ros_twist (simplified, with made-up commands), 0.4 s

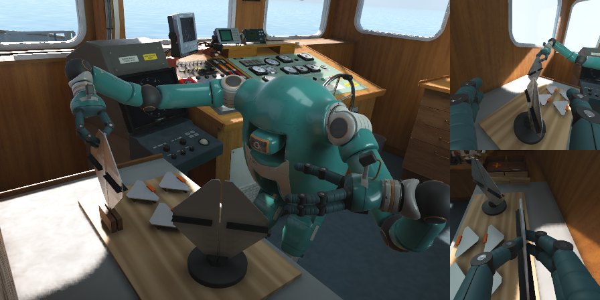R 655 -169 256, 17 75 -64, 98 -18 6, 0, tips 0 -9 144, 12 5 146, -12 5 146. L 497 354 304, 48 -87 -7, -87 -48 1, 126, tips 0 75 145, 12 -74 147, -12 -74 147. Base. Camera 1001 649 625, -65 -64 -41, -72 69 5

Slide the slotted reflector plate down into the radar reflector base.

right_twist: {linear: {x: -0.009, y: 0.020, z: 0.022}, angular: {x: 0.01, y: 0.00, z: -0.04}}
right_gripper: {position: 0.000}
right_thumb: {thumb_x: 0.000, thumb_y: 0.000, thumb_z: 0.000}
right_index: {index_x: 0.000, index_y: 0.000, index_z: 0.000}
right_middle: {middle_x: 0.000, middle_y: 0.000, middle_z: 0.000}
left_twist: {linear: {x: 0.000, y: 0.000, z: 0.000}, angular: {x: 0.00, y: 0.00, z: 0.00}}
left_gripper: {position: 0.126}
left_thumb: {thumb_x: 0.000, thumb_y: 0.000, thumb_z: 0.000}
left_index: {index_x: 0.000, index_y: 0.000, index_z: 0.000}
left_middle: {middle_x: 0.000, middle_y: 0.000, middle_z: 0.000}
cmd_vel: {linear: {x: 0.000, y: 0.000}, angular: {z: 0.000}}
